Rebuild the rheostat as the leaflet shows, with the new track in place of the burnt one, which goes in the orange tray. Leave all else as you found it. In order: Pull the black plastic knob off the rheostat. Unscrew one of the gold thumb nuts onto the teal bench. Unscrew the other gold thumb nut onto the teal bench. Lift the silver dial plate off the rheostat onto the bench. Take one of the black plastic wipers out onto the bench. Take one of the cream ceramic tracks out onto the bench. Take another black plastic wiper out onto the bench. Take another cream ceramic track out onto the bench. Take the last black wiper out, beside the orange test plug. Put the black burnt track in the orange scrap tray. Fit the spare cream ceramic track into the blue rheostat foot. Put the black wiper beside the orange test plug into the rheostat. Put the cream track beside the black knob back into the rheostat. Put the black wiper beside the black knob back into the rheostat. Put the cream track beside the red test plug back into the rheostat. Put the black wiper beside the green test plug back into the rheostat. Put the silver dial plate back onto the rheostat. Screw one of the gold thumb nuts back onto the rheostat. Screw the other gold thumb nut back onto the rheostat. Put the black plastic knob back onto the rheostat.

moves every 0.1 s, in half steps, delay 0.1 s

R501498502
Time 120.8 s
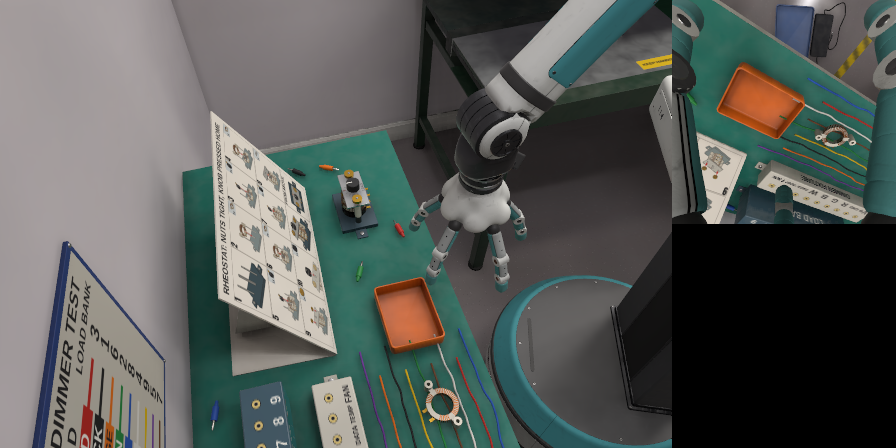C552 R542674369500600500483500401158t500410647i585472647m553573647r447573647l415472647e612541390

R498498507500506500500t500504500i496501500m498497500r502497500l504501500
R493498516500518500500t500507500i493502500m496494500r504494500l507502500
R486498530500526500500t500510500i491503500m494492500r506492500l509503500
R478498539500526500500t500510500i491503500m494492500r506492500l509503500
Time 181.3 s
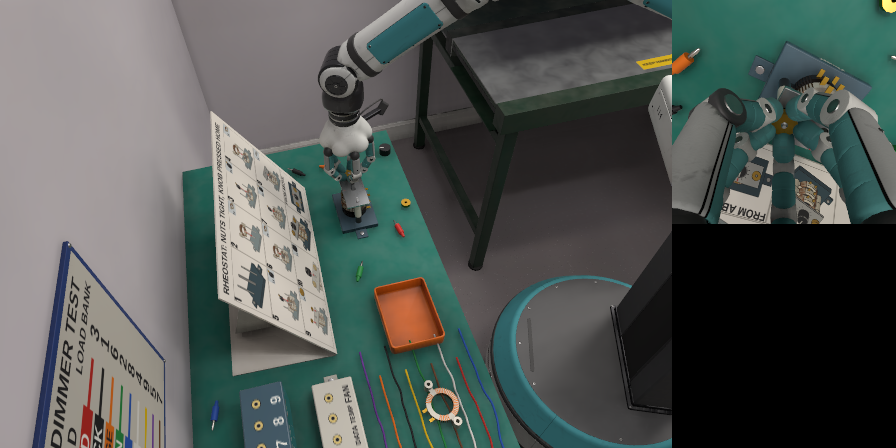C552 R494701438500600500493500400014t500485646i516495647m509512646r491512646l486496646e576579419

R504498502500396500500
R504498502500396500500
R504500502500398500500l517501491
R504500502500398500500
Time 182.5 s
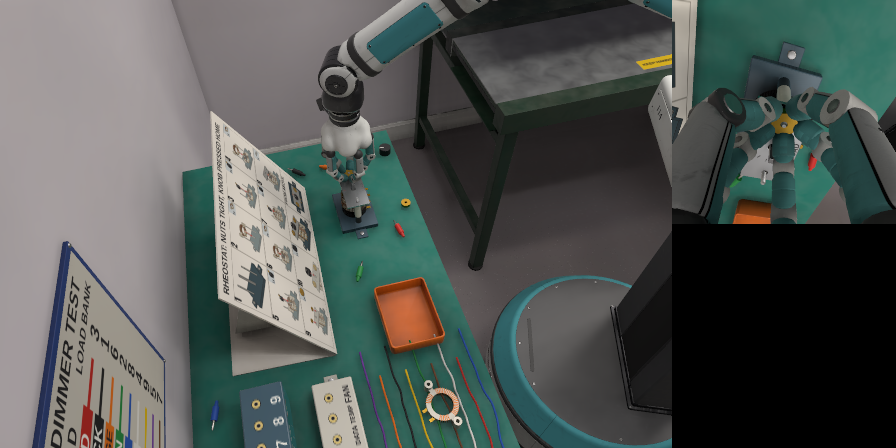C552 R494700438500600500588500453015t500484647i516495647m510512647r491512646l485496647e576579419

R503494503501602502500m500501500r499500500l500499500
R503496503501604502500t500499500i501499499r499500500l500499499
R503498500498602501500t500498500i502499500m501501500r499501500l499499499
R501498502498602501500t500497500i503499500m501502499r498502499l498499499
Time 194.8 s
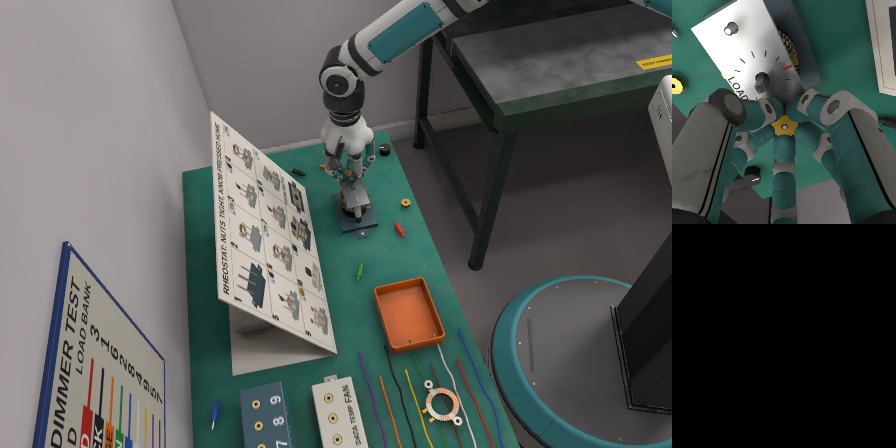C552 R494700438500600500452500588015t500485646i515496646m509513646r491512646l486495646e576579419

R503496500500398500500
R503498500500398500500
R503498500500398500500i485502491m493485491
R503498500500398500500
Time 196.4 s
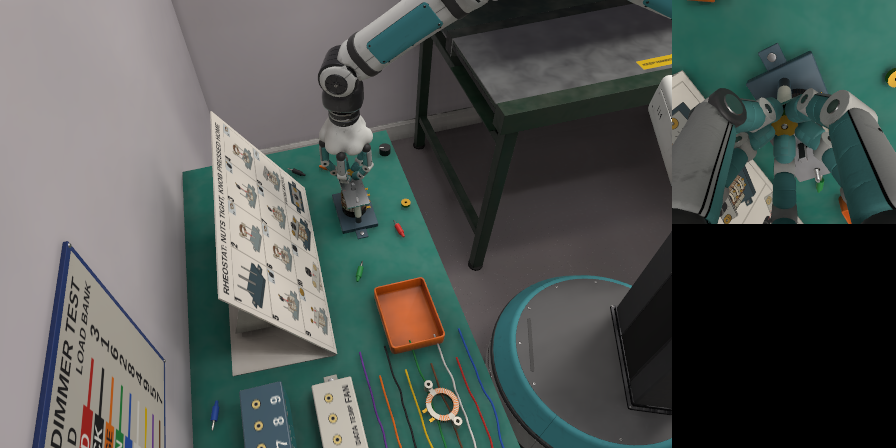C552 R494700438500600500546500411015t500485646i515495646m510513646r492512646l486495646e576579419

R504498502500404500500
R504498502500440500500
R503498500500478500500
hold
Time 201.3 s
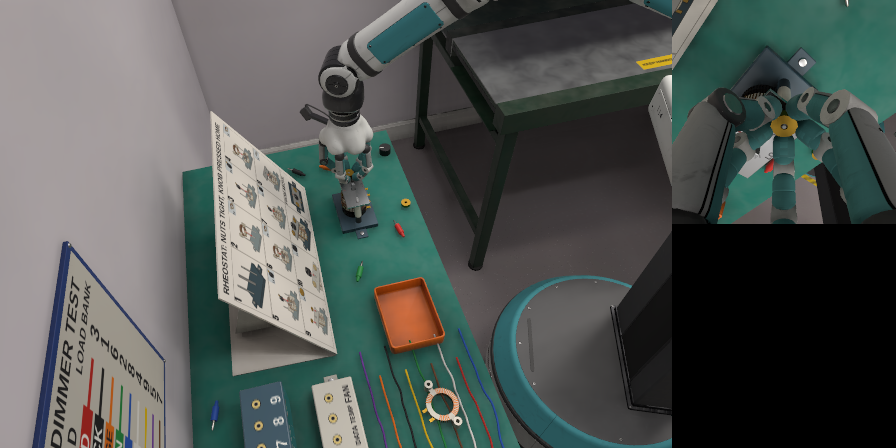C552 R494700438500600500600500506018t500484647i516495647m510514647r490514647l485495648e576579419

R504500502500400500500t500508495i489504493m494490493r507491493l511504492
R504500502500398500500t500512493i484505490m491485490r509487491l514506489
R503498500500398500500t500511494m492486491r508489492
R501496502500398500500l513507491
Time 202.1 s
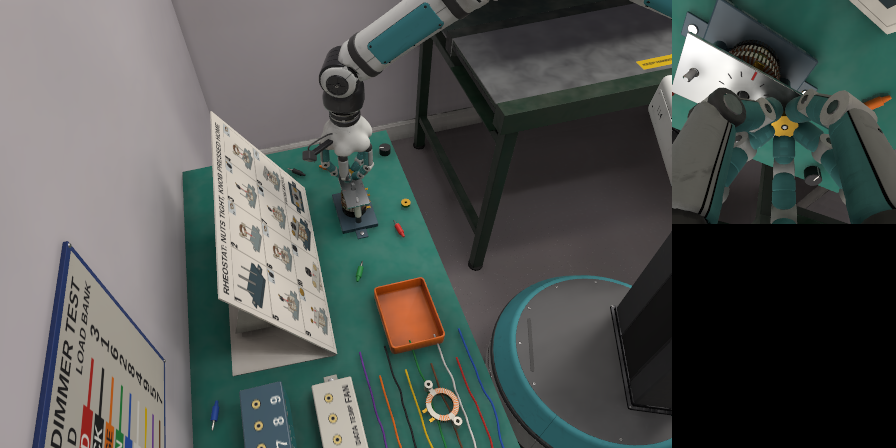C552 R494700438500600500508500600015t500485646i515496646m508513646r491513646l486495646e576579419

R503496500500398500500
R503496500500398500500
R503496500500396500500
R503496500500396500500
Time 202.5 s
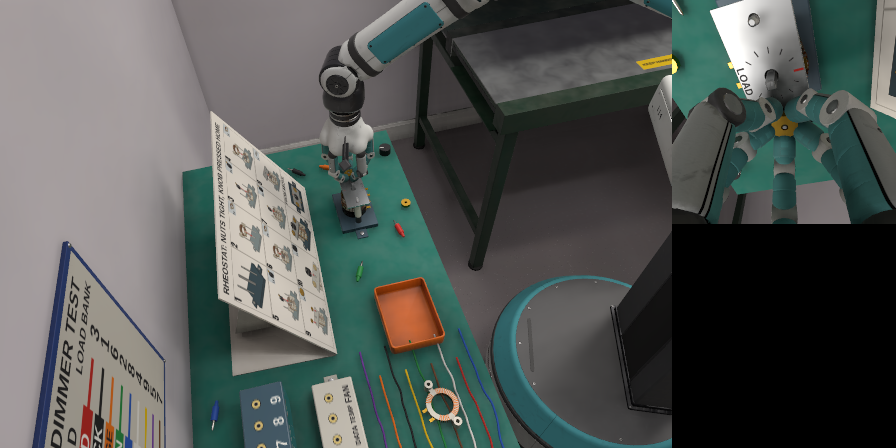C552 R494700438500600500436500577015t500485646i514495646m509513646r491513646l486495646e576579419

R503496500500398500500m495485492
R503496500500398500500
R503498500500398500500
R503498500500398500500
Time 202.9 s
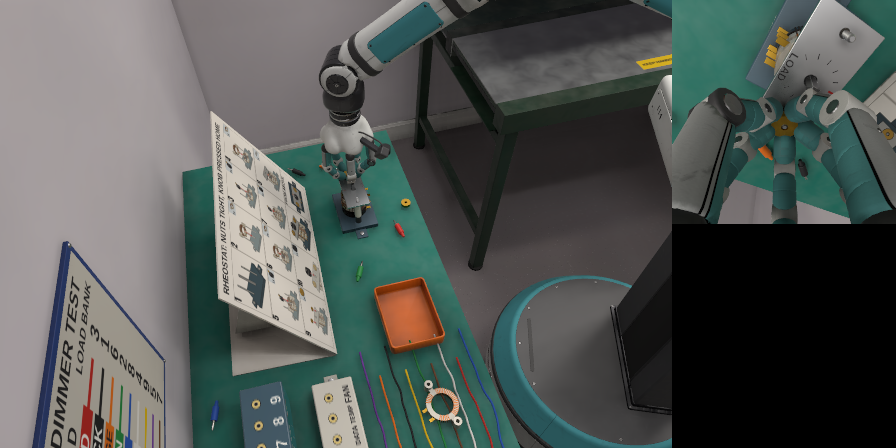C552 R494700438500600500400500509015t500485646i514495646m509513646r491513646l486495646e576579419

R503496500500396500500
R503496500501396502500i486505492m494485491r506488493
R503498500501398502500
R503498500502398499500
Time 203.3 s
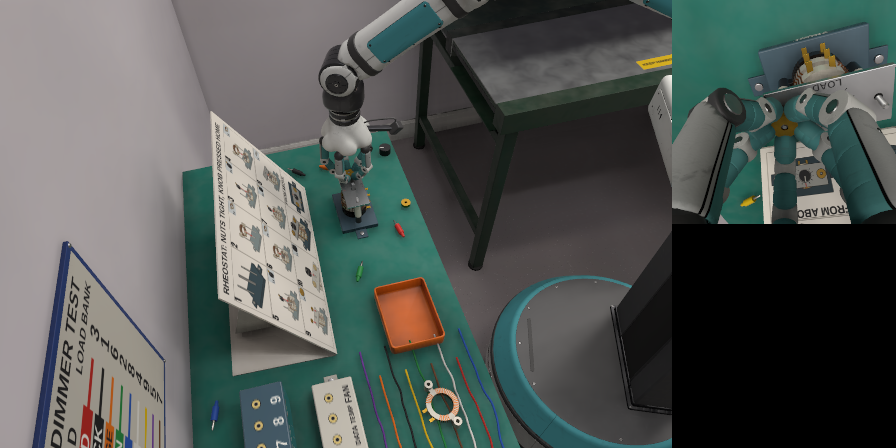C552 R494700438499600500423499436015t500485646i514495646m509513646r492513646l486496646e576579419

R503498500502398499500
R503498500500398500500
R503498500500396500500
R503498500500396500500
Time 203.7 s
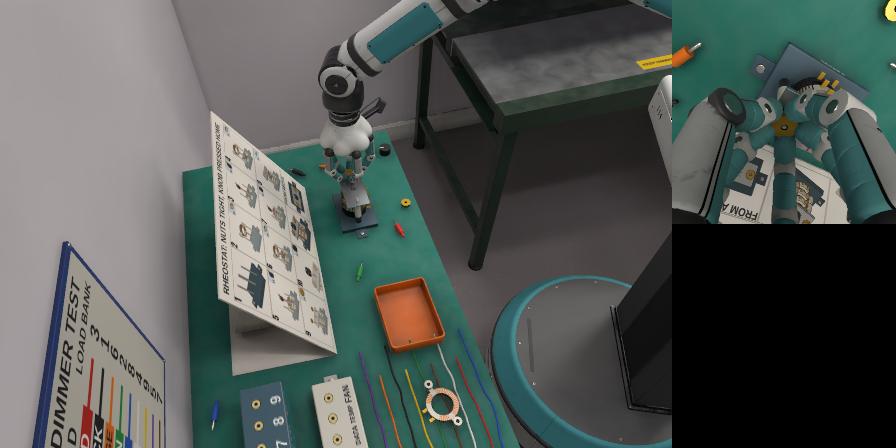C552 R494700438500600500489500401015t500484646i514495646m509513646r491513646l486496646e576579419

R503498500500398500500
R503498500500398500500
R503498500500398500500
R503498500500404500500i486506492r505488493l513505492
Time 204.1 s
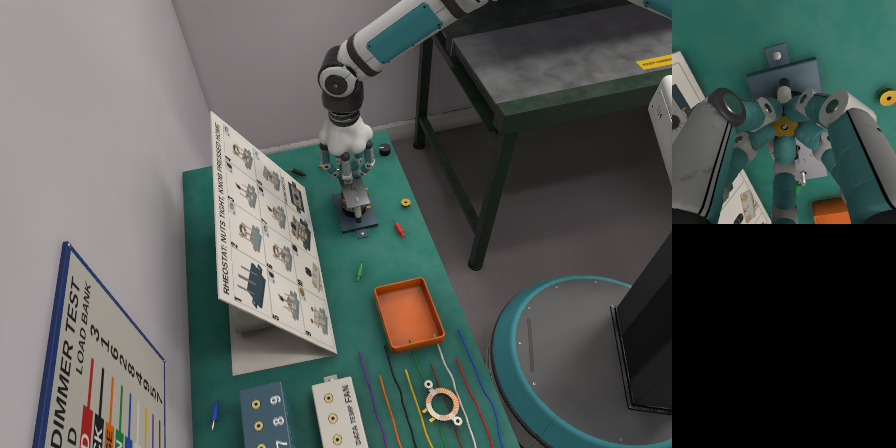C552 R494700438500600500563500422015t500484646i514495646m509513646r491513646l486496646e576579419

R504498502500440500500
hold
hold
R503498500498500501500
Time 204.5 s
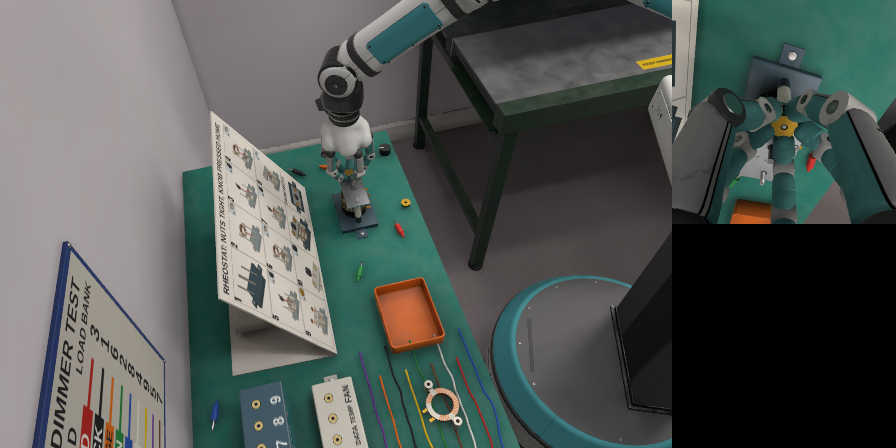C552 R494700438500600500591500458015t500484646i515495646m509513646r491512646l486495646e576579419

hold
hold
R503494500t500508496i489504494m496489494r504491495l510505494
R503492500500508500500t500503498i496501498m499496498r502497498l503502498
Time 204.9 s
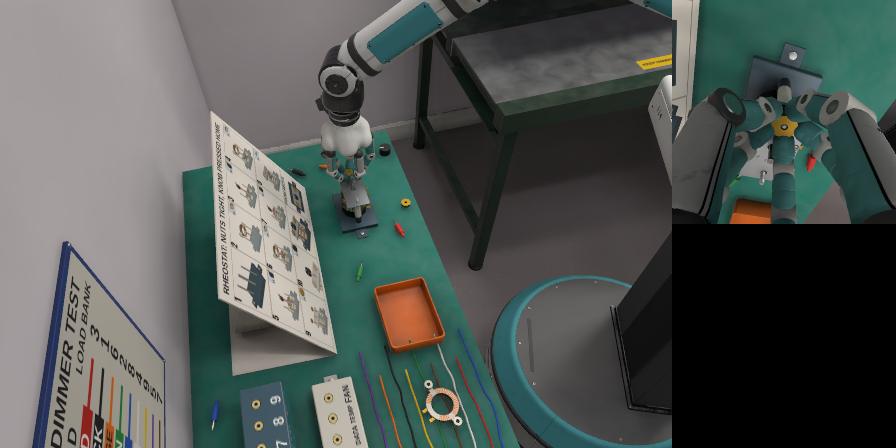C552 R494700438500600500591500458015t500484646i515495646m509513646r491512646l486495646e576579419

R503492500500544500500t500499500i501500500m500501500r500501500l499500500
R503494500500582500500
R503494500500600500500m500501500r499500500
R501496502500602500500t500499499i500501499m501501499r499500499l500499499
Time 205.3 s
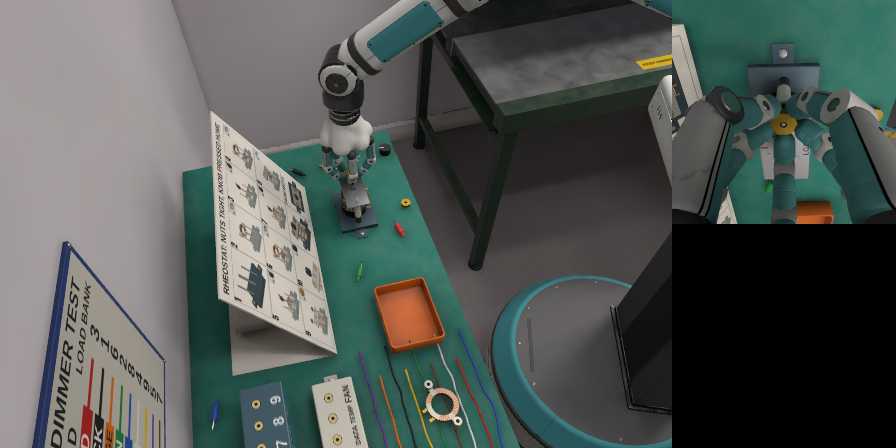C552 R494700438500600500566500425018t500482647i517494647m510514646r490514646l484495647e576579419

R501498502500602500500t500498499i502500499m502502500r498502500l499498499
R504500502500604500500r499501500
R503498500500604500500
R501498502500602500500
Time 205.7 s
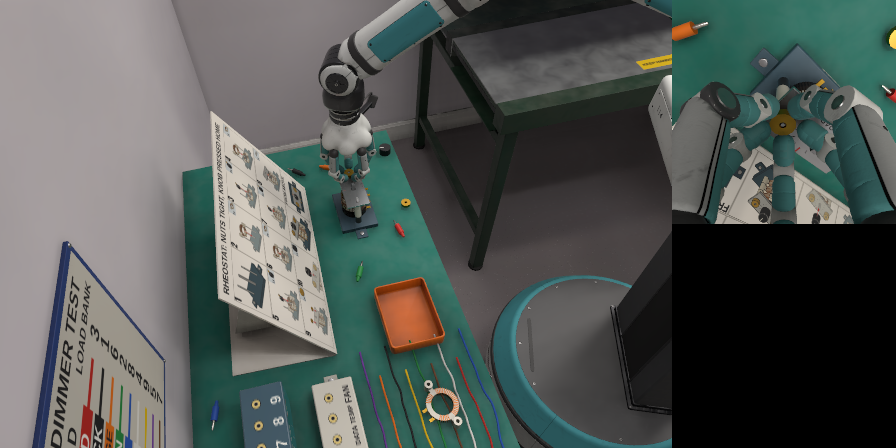C552 R494700438500600500493500400022t500480646i518494646m511515646r489515646l482493646e576579419

R501498502500602500500
R503498500500602500500r500501500l499500500
R503498500498602501500
R501498502498604501500
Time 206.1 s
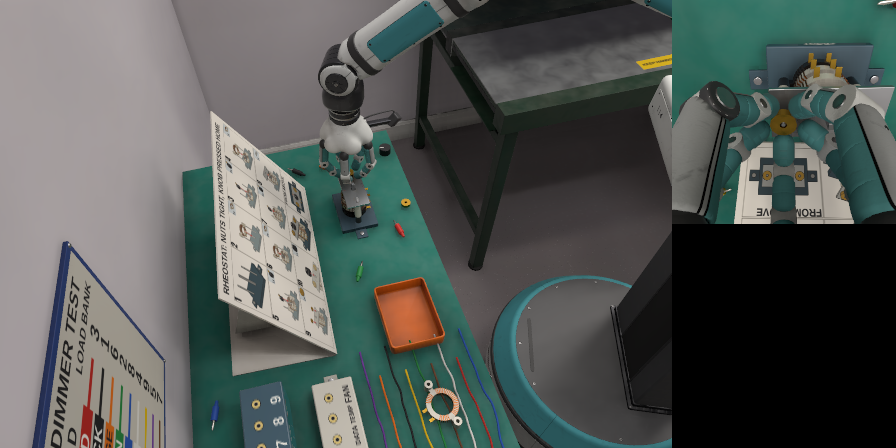C552 R494700438500600500419500441023t500480646i519494646m512515646r489515646l482493646e576578419

R501498502500604500500m500501500
R503498500500602500500t500499501i501500501r499501501
R503498500500602500500l499501501
R501498502500602500500
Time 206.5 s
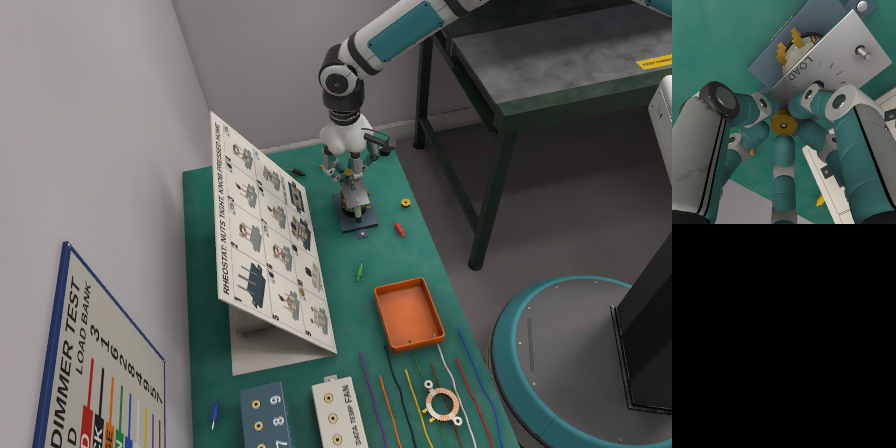C552 R494699438500600500400500506024t500480646i518494646m512516646r489516646l481493646e576578419

R501500502500602500500i501500500
R503498500498602501500
R503498500498604501500
R501496502500604500500
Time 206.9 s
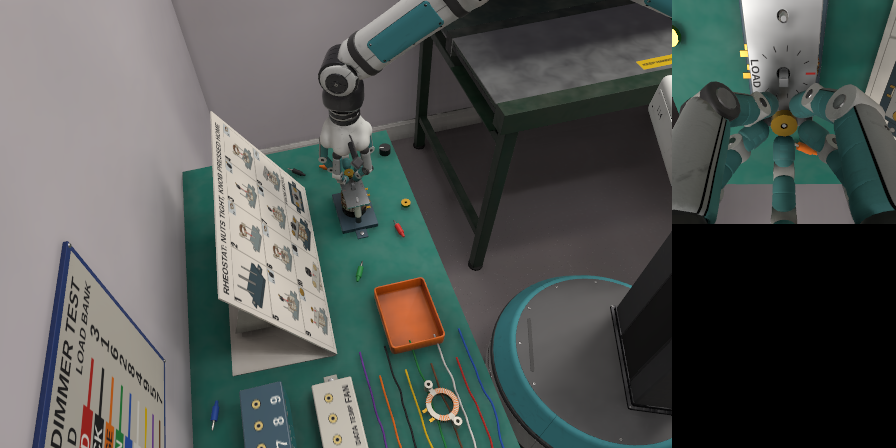C552 R494700438500600500433500574025t500479647i519494646m512516646r488516647l480494647e576579419

R501498502500602500500
R503498500500602500500
R504498502500602500500
R503498500500602500500
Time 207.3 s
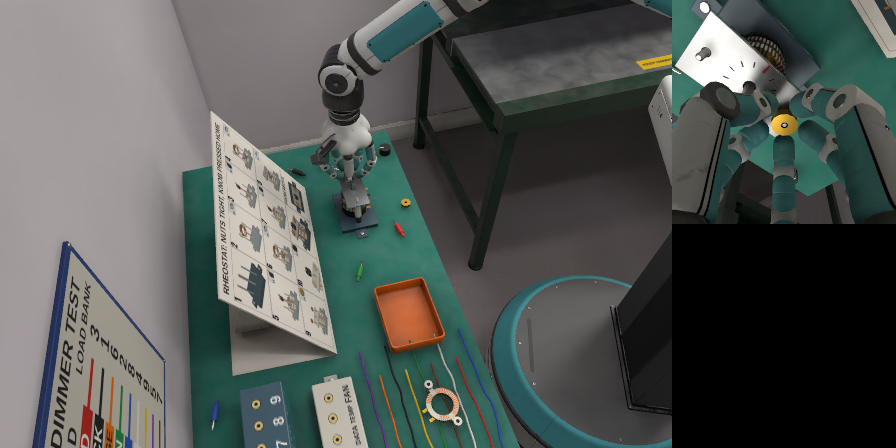C552 R494700438500600500505500600025t500479647i519494646m512516646r488516647l480494647e576579419

R503498500498602501500
R503498500498604501500
R501498502500604500500
R501498502500602500500
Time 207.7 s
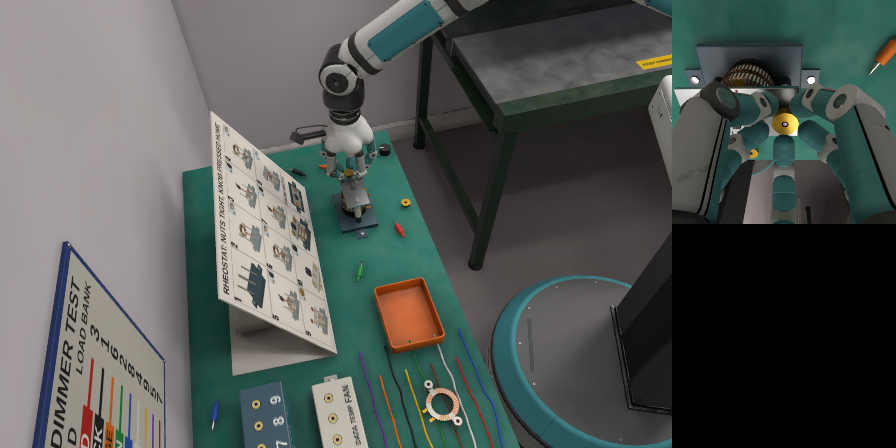C552 R494700438500600499574500567025t500479647i519494646m512516646r488516647l480494647e576579419

R503498500500602500500l500499500
R503498500500596500500
R501498502500560500500
hold
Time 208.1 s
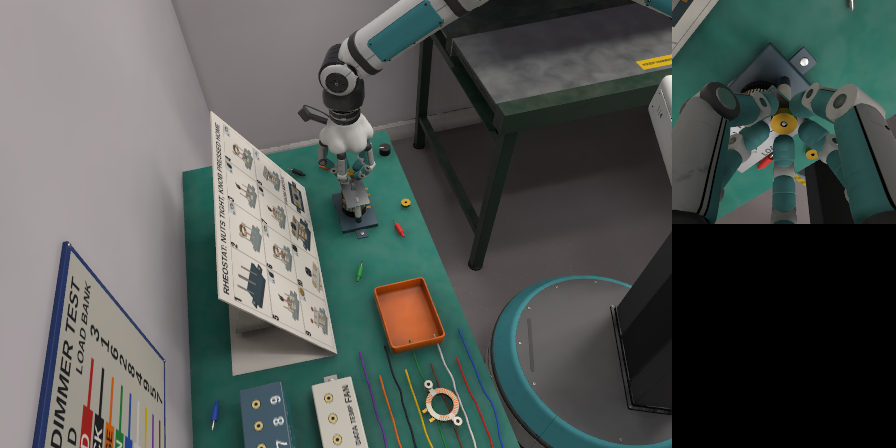C552 R494700438500600500600500502025t500479647i519494646m512516646r488516647l481494647e576579419

hold
R503498500
Rt500502500i499500500m500499500r501499500l502501500
R503500500t500505500i495501500m498497500r503496500l505502500
Rt500505500l505502500
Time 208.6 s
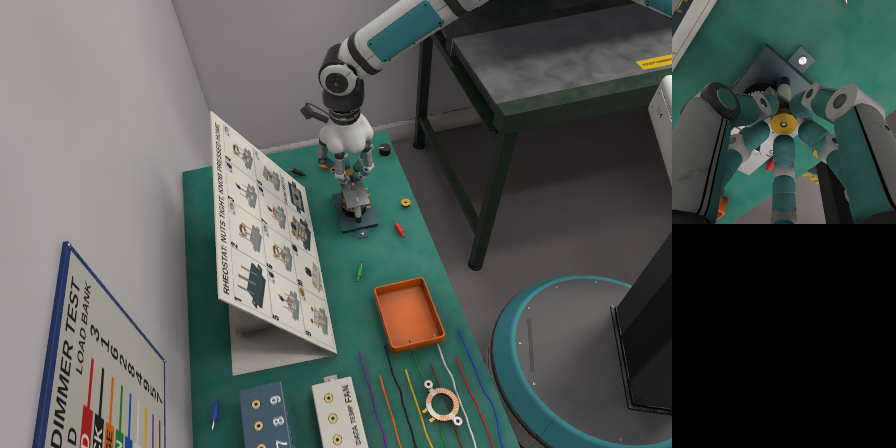C552 R494700438500600500600500499023t500480647i519494646m512516646r488516647l482494647e576579419

R501500502t500505500i495501500m497497500r503496500l506502500
R501500502500492500500t500500499i500500499m497496500r503495499l501500499
R503500500500454500500i500500499m499498500r501499499l501500499
R503500500501416502500t500506497i493502496m497495497r504494496l508502496
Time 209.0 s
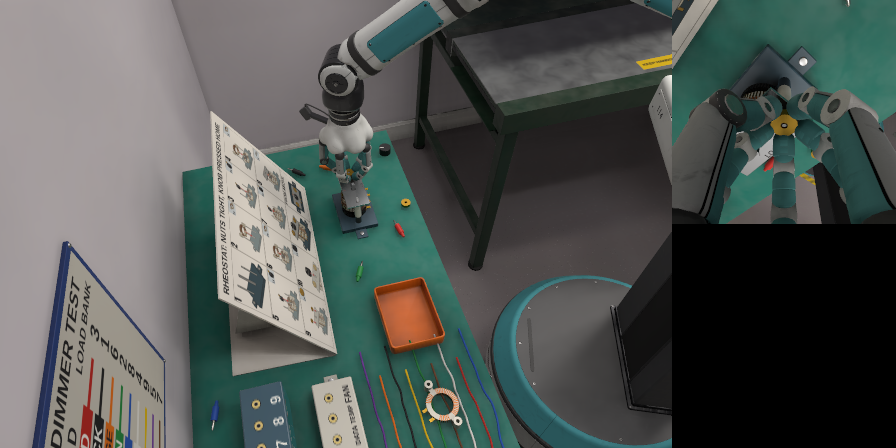C552 R494700438500600500599500514017t500482647i517495647m509513647r490513648l484495647e576579419

R501500502501400502500t500511495i487504493m494491493r508491493l513505493
R501498502500398500500t500514494i483505491m492488491r511487491l517506491
R501498502500398500500t500512494l516505491
R501498502500398500500m492487491
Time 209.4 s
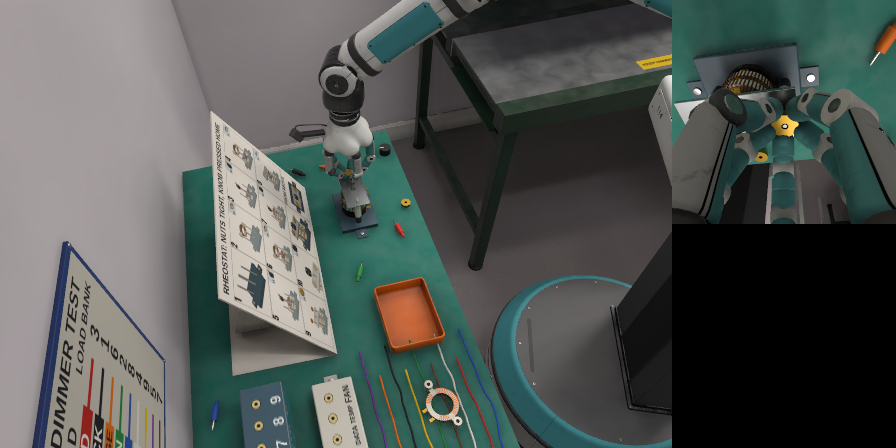C552 R494700438500600500569500572015t500485646i515495646m509513646r490512647l486497647e576579419

R503498503500398500500i485505492l516503491
R501498502500398500500r511488491
R501498502500398500500
R501498502500396500500
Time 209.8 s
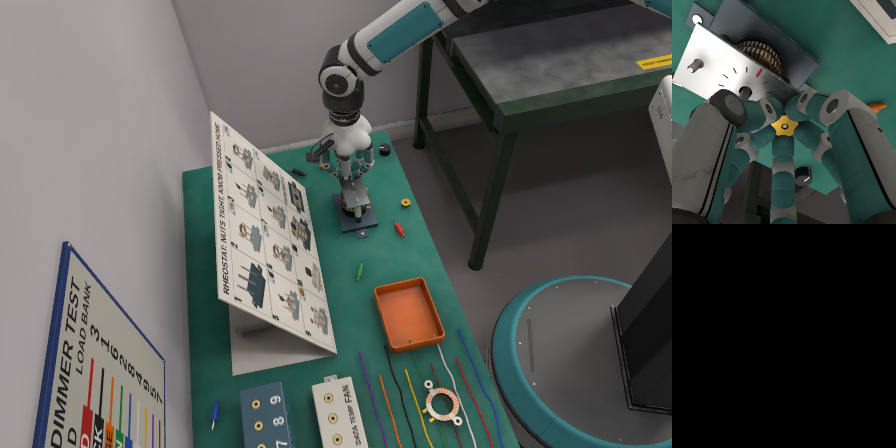C552 R494700438500600500489500599015t500485646i515495646m509513646r490512647l486497647e576579419

R501498502500396500500
R503498500500398500500
R503498500500398500500
R503498500500398500500
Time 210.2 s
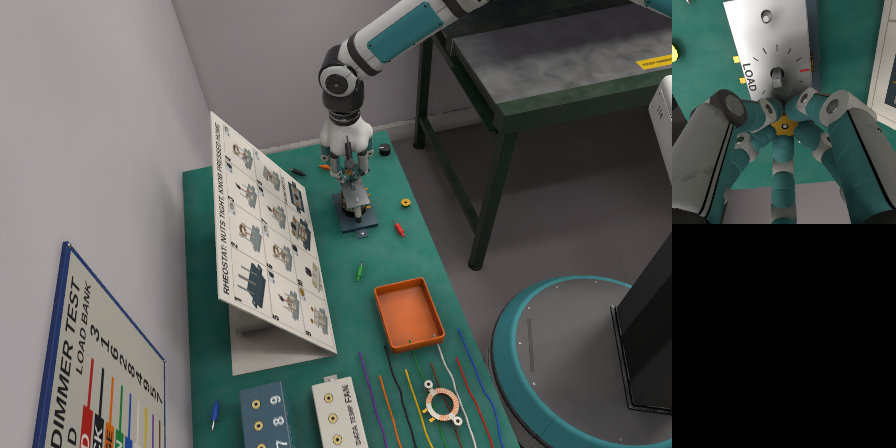C552 R494700438500600500429500570015t500485646i515495646m509513646r490512647l486497647e576579419

R503498500500398500500
R503498500500396500500
R503498500500396500500
R503498500500398500500r512488490l516502491
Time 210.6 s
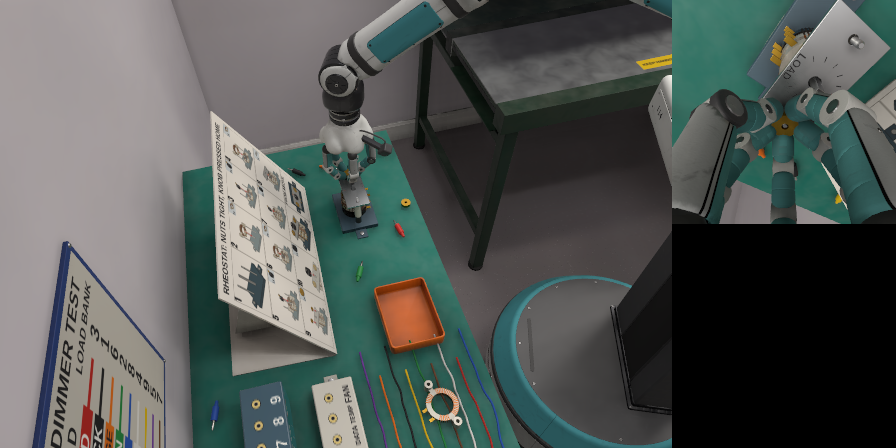C552 R494700438500600500400500499015t500485646i515495646m509513646r490512647l486497647e576579419

R503498500500398500500
R503498500500398500500i486507491
R503498500500398500500
R503498500500398500500
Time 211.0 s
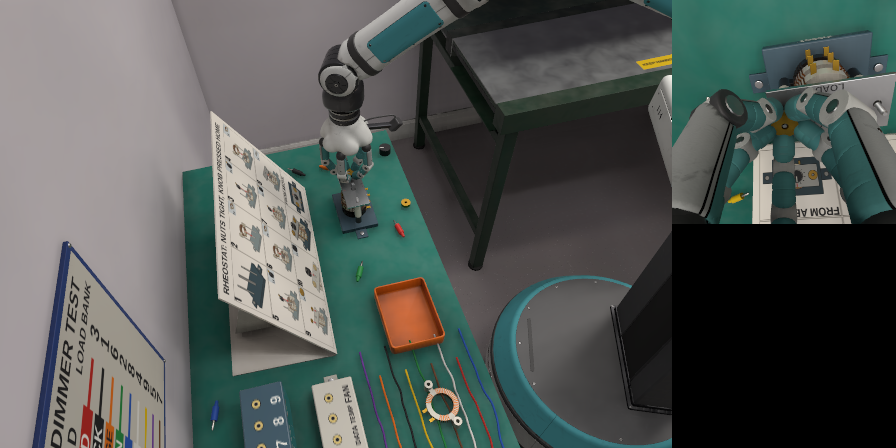C552 R494700438500600500429500429015t500485646i515495646m509513646r491512647l486497647e576579419

R503498500500396500500
R503498500500396500500
R503498500500398500500
R503498500500398500500
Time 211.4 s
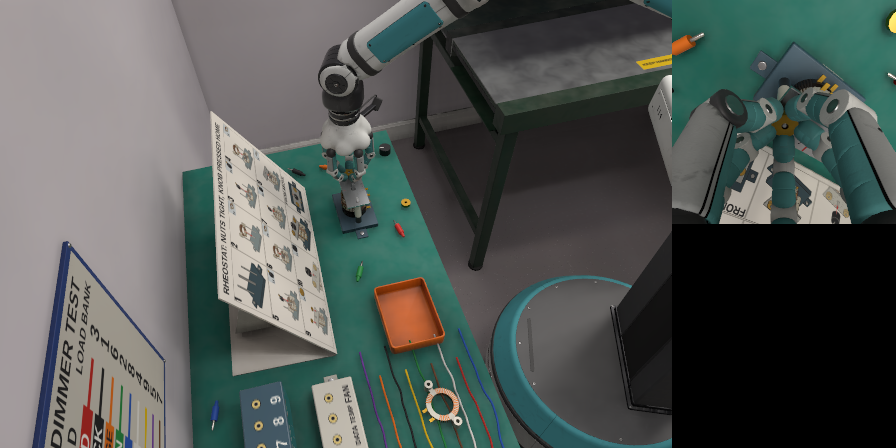C552 R494700438500600500500500400015t500485646i515495646m509513646r491512646l486497647e576579419

R503498500500398500500
R503498500500398500500
R504498502500398500500i486507492m491487491r512489491l516501492
R504496502500404500500
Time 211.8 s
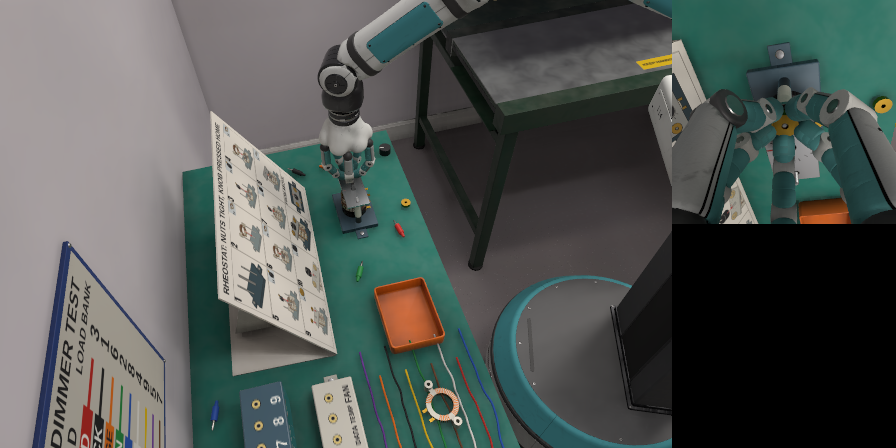C552 R494700438500600500570500429015t500485646i515495646m509513646r491512646l486496647e576579419

R504488502500440500500
R504478502
R504470502
R503470500500500500500
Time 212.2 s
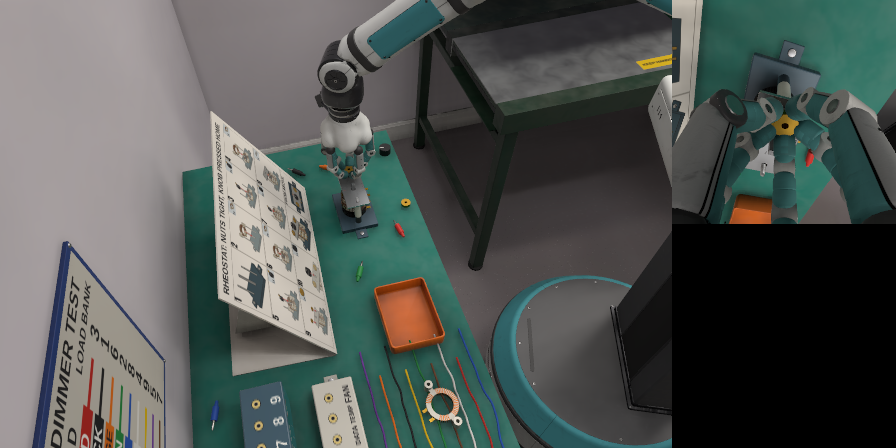C552 R494697438500600500591500458015t500485647i516495647m510513646r492513646l487496647e577578419

R500480500
Rt500508496i490507494m493491493r508492494l511499494
R501498502
hold
